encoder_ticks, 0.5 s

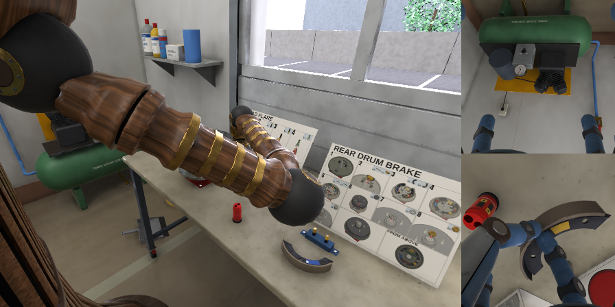R joints 44 57 -95 107 57 -95 65, 599 -112 98, 0 1 -100, 100 -3 0, 0, tips 0 -8 178, 116 0 177, 0 10 179, -116 0 177. L joints -59 -62 113 121 47 -105 18, 299 846 378, 17 47 -87, -73 -53 -43, 195, tips 0 110 179, 110 0 179, 0 -110 179, -110 0 179. Torso joints 451. Base. Camera 38 -654 653, 61 64 -47, 73 -69 0
2547,2700,971,3270,2702,970,2785,0,0,-8,178,116,0,177,0,10,179,-116,0,177,1373,1346,3336,3419,2587,857,2250,195,0,110,179,110,0,179,0,-110,179,-110,0,179,451,0,0,2048

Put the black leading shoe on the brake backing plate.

2464,2761,978,3269,2763,997,2530,0,0,24,151,116,0,176,0,-39,132,-116,0,177,1374,1347,3336,3420,2587,857,2250,195,0,110,179,110,0,179,0,-110,179,-110,0,179,452,0,0,2048
